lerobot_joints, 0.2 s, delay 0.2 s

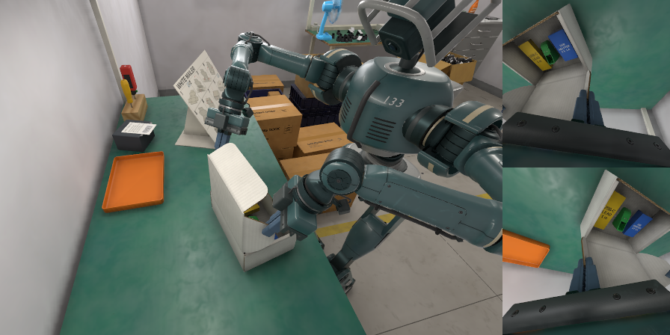R joints 106 45 -98 106 -93 63 29, 527 -127 192, 42 28 -86, -57 82 -1, 2. L joints 103 49 -95 105 -92 65 23, 530 150 190, 40 -29 -87, 58 81 0, 2. Torso joints 332. Base. Camera 721 394 632, -38 -65 -66, -88 48 3
{"right_j1.pos": 105.9, "right_j2.pos": 45.4, "right_j3.pos": -98.3, "right_j4.pos": 106.2, "right_j5.pos": -92.7, "right_j6.pos": 62.9, "right_j7.pos": 28.6, "right_grip.pos": 2, "left_j1.pos": 103.3, "left_j2.pos": 48.6, "left_j3.pos": -95.4, "left_j4.pos": 105.2, "left_j5.pos": -91.6, "left_j6.pos": 64.5, "left_j7.pos": 23.2, "left_grip.pos": 2, "t1.pos": 332.1, "forward.pos": 0.0, "left.pos": 0.0, "turn_left.pos": 0.0}

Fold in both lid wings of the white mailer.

{"right_j1.pos": 110.5, "right_j2.pos": 31.6, "right_j3.pos": -102.7, "right_j4.pos": 107.5, "right_j5.pos": -103.3, "right_j6.pos": 76.0, "right_j7.pos": 78.2, "right_grip.pos": 0, "left_j1.pos": 108.5, "left_j2.pos": 36.3, "left_j3.pos": -100.5, "left_j4.pos": 108.3, "left_j5.pos": -103.7, "left_j6.pos": 76.6, "left_j7.pos": 73.6, "left_grip.pos": 0, "t1.pos": 331.8, "forward.pos": 0.0, "left.pos": 0.0, "turn_left.pos": 0.0}
